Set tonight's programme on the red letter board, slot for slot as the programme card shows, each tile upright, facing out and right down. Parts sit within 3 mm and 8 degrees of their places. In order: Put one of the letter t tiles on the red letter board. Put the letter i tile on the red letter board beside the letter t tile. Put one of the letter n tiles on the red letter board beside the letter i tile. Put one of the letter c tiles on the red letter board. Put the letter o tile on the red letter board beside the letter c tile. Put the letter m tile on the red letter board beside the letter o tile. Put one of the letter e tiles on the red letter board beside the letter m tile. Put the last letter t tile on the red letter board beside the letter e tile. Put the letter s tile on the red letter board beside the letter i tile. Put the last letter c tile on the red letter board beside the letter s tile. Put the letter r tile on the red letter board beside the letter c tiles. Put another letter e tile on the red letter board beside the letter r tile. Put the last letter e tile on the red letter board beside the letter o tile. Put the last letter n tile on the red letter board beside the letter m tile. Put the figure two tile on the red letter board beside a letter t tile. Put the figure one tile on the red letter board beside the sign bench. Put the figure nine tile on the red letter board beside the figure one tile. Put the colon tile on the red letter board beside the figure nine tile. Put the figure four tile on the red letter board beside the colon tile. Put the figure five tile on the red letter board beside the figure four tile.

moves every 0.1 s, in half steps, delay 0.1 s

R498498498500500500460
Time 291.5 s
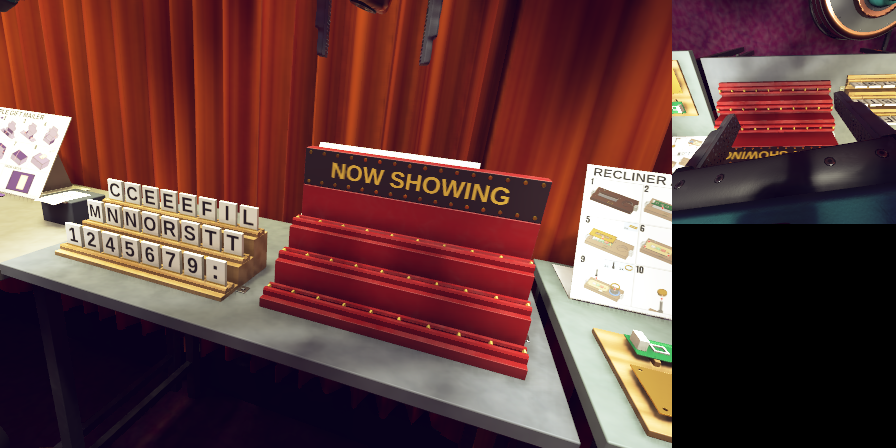C519 R511486373500600500401500512110

R495500505500502500460
R492506515500506500460
R484518536500514500460
R476530562500522500466
R469542584500532500500
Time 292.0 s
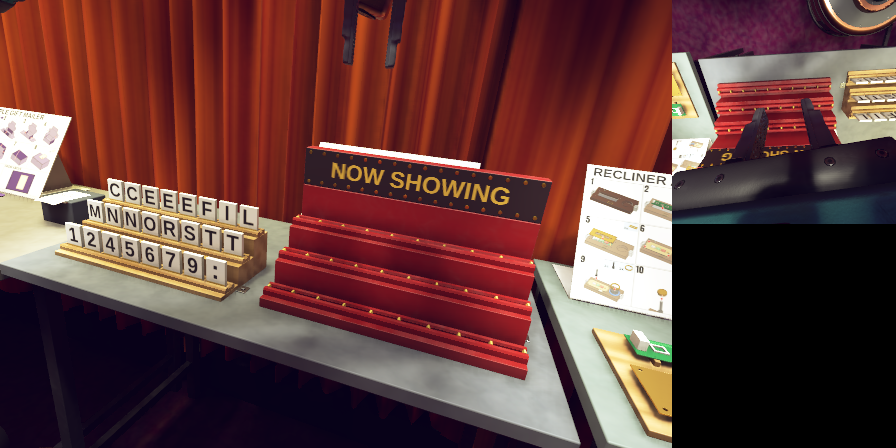C519 R510488377500600500402500518029

R464548597502538500500
R464550600502542500500
R462550598502544499500
R464550598502546499500
R465550599502546499500
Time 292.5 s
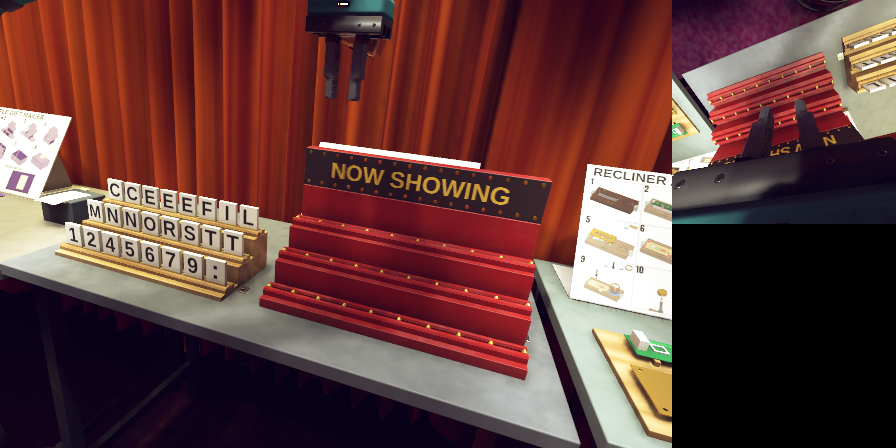C519 R503499398500600499411500546026

R464550599502544499500
R463550599502542499500
R465546592502538499500
R468540581502532499500
R477530562501524499500
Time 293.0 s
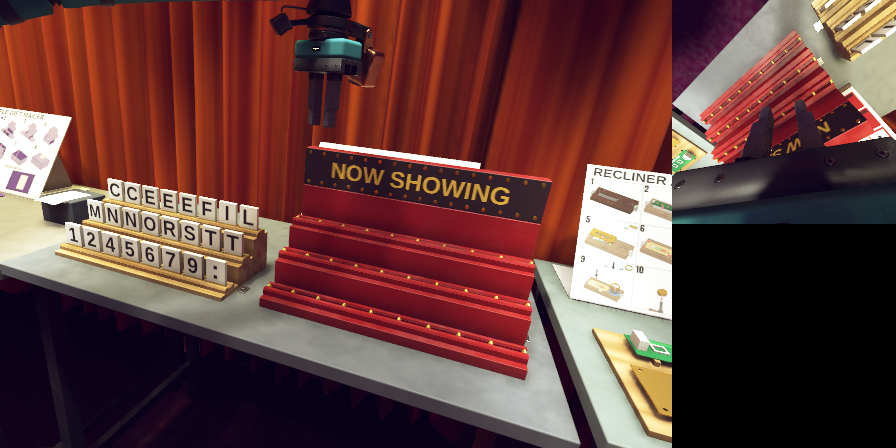C519 R495510420500600499430501572026

R483520542501516501500
R490510523
hold
hold
R497496498501500498500
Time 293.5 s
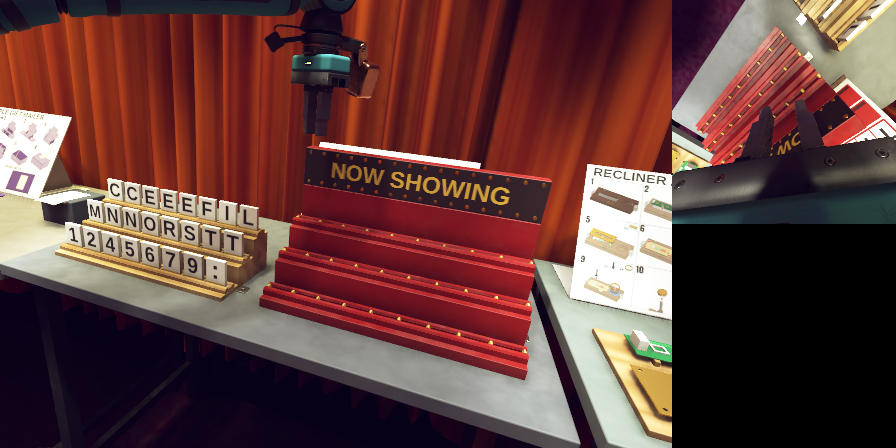C519 R493514428500600500437500578026

hold
hold
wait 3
R495496496
hold
hold
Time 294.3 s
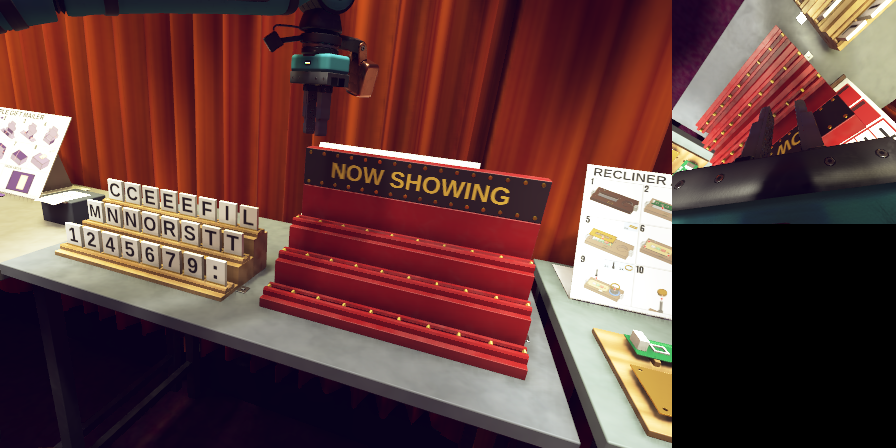C519 R493514428500600500437500578026

R497496497
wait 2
E498503
E484521
E463550
E443578
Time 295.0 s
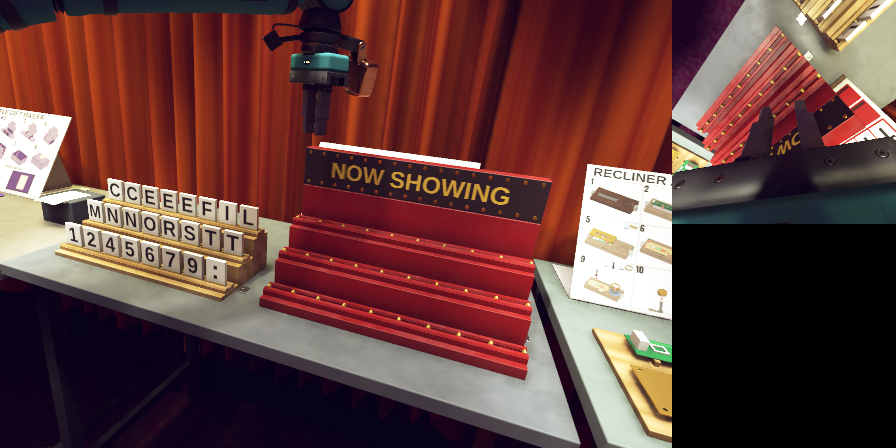C519 R493514427500600500437500578026

E435589
E443578
hold
hold
hold
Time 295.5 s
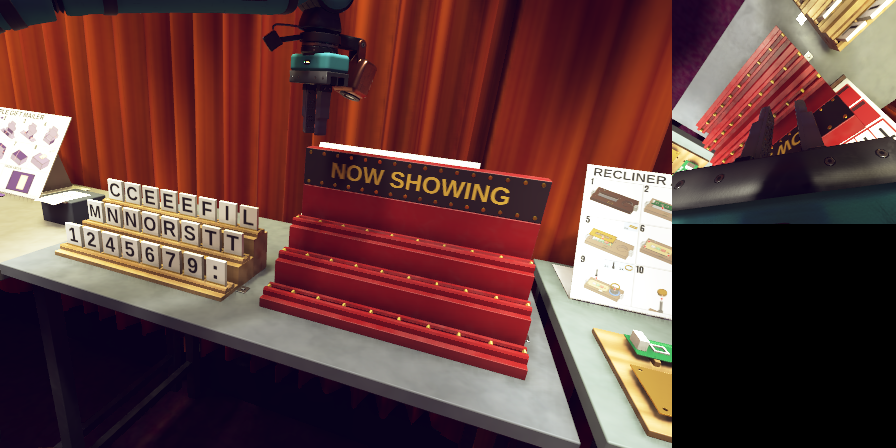C519 R493514427500600500437500578026

hold
hold
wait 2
R490502500500504500500
R480510502500510500500
R464522507500522500500
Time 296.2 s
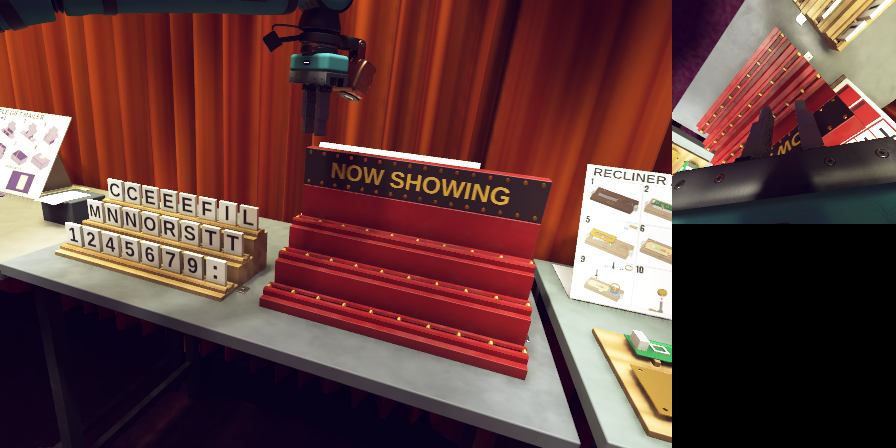C519 R492514428500600500438500579026

R450532510500532500500
R443540511500540500500
R440542512500544500500
R439542512500546500500
R440542512500546500500
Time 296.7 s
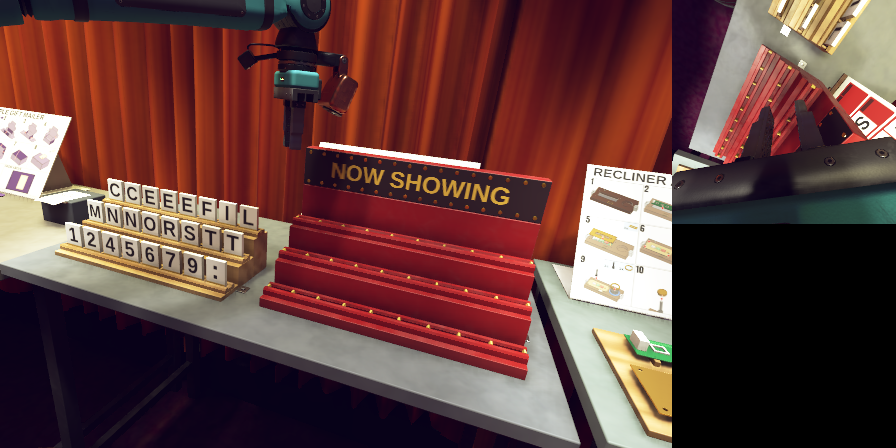C519 R481522430500600500461500592026

R440540512500546500500
R442540512502546501500
R442542512502546500500
R442546512502546500500
R439552511500546500500
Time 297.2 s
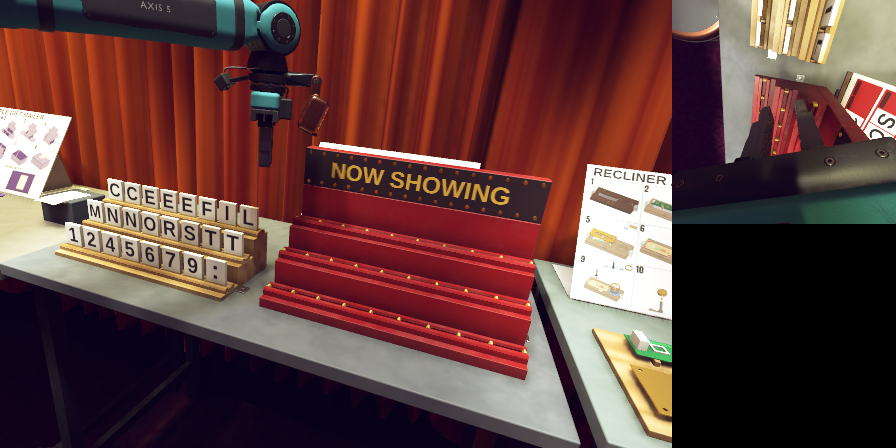C519 R469532433500600500496500600026

R438560514500546500500
R437576512500544500500
R441590512500538500500
R457592507500528500500
R474584505
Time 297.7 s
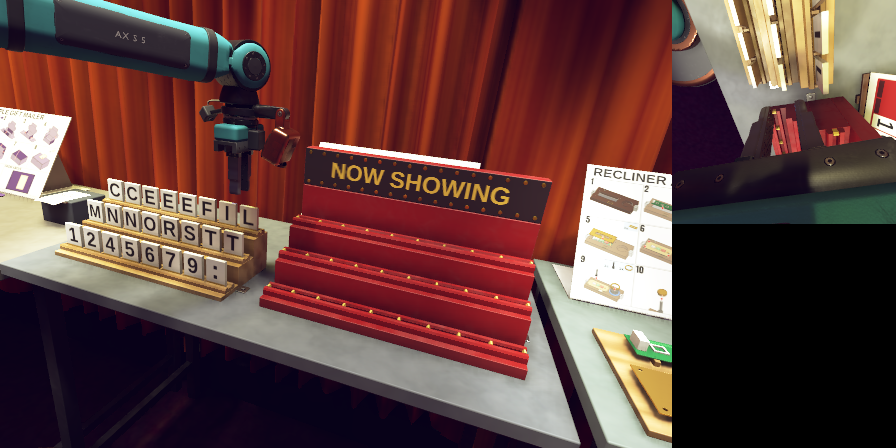C519 R456548436500600500528500596026

R490564501502506499500
R496542499
R497520499
R497508497500500500500
R497500499
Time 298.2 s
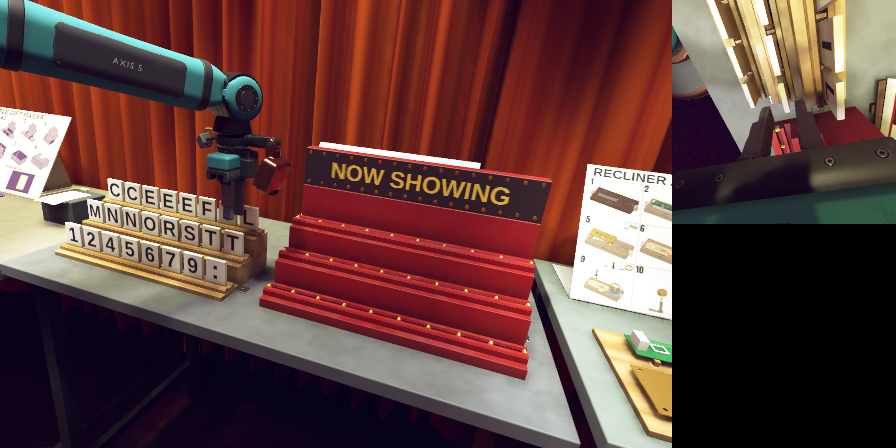C519 R454560437500600500533500594026

hold
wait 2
R499510498
R499526498
R499546498
R499558498
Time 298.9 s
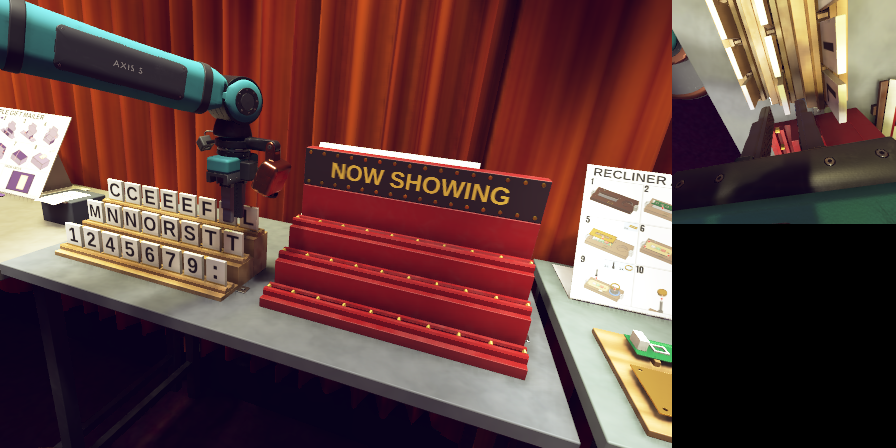C519 R454562437500600500533500594026

R499554498
R499540498
R497520499
hold
hold
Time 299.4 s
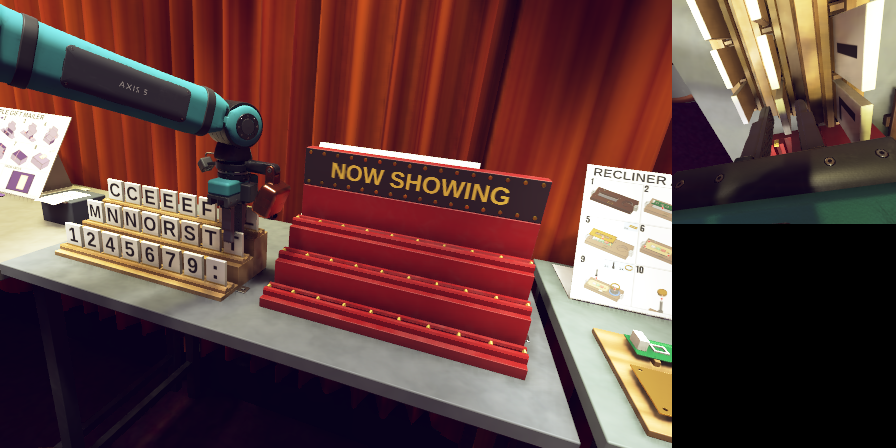C519 R454573437500600500533500595026

hold
R499498498500500500474
hold
hold
hold
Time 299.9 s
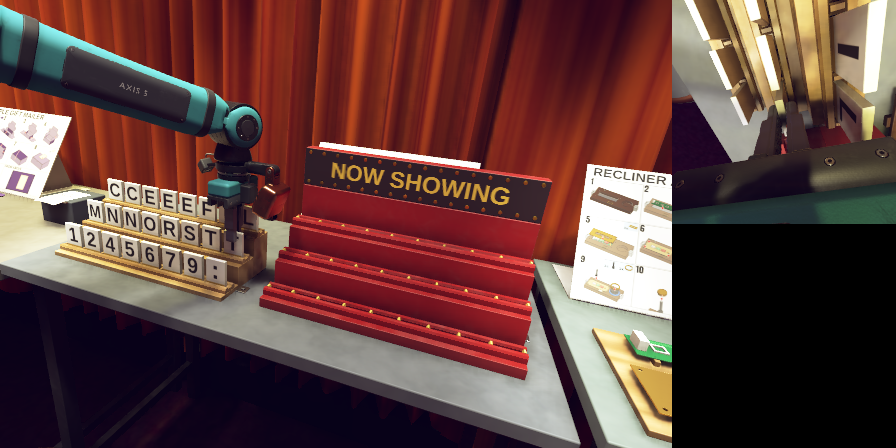C519 R454573437500600500533500595007

R497496499
R497486499
R499470498
R506442500
R518418502
R542406506506500498500
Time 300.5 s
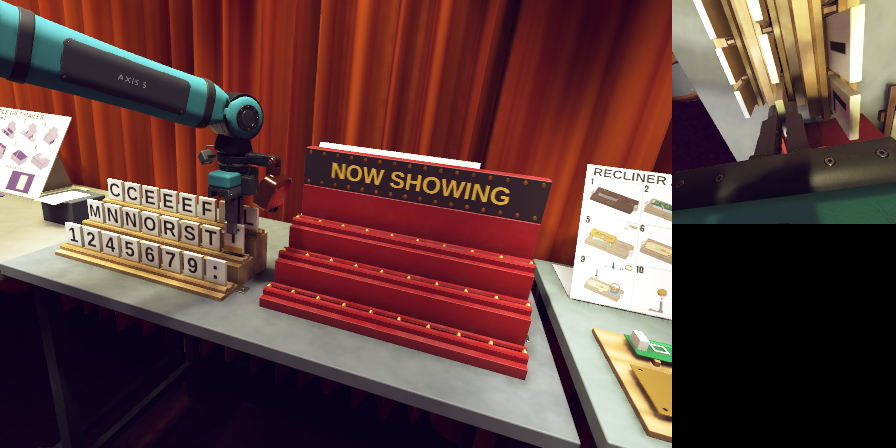C519 R455567437500600500533500594007

R567406509509500497500
R592416510521500493500
R610428511528500490500
R616444511531500487500
R616458511530502488500
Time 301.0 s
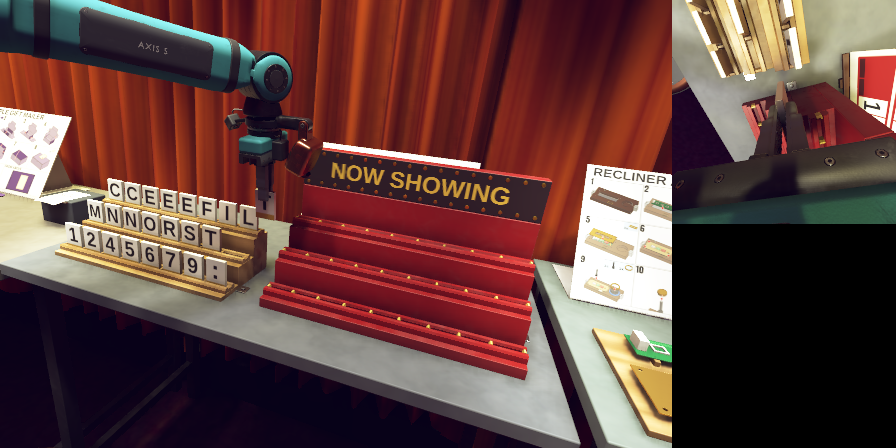C519 R472548439504599513532487594007

R601478512520502491500
R582496512513500494500
R549512508505500496500
R522518503
R504512501
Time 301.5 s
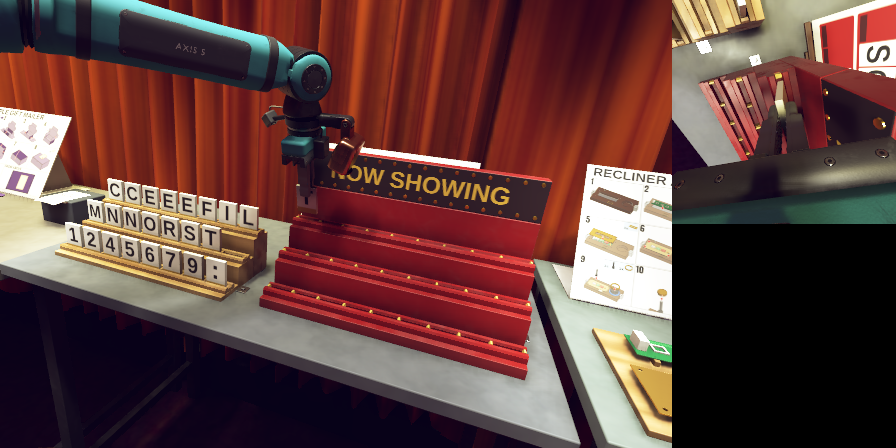C519 R491546442508597524532474591007

R499504498
hold
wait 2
R497498499
R497502499
R497504499
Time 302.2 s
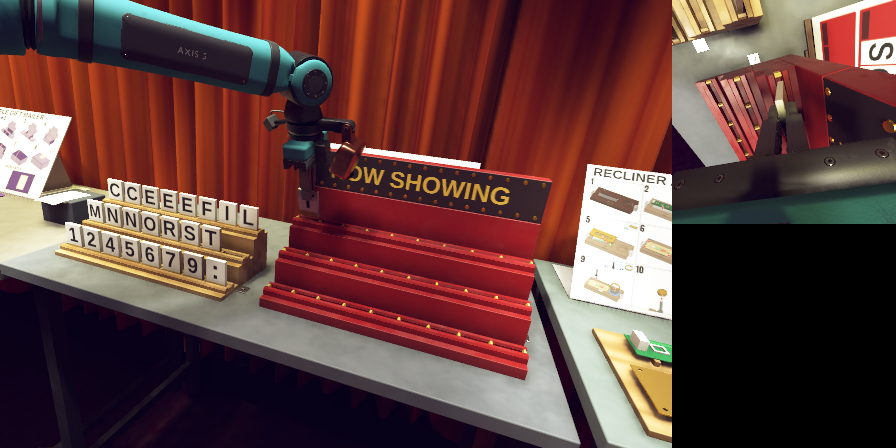C519 R491548442509597524532474591007

R497508499
R497510499
R497510499
R497508499
R497508499
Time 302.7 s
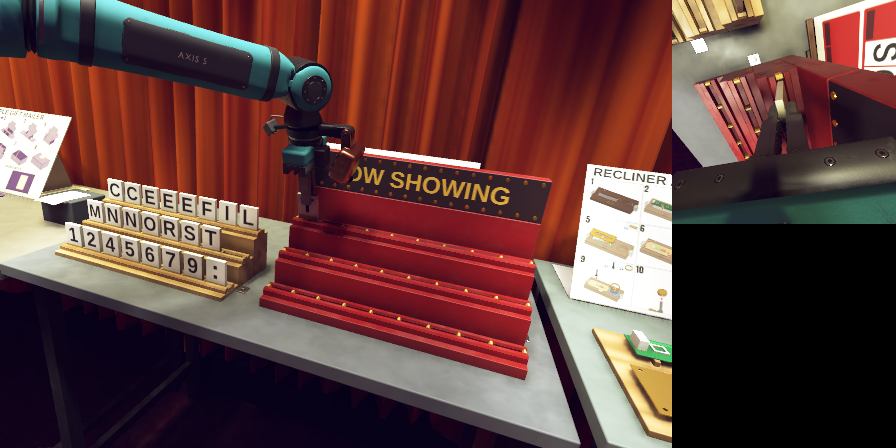C519 R491550442509597524532474591007

R498506501
hold
R499500498
hold
hold
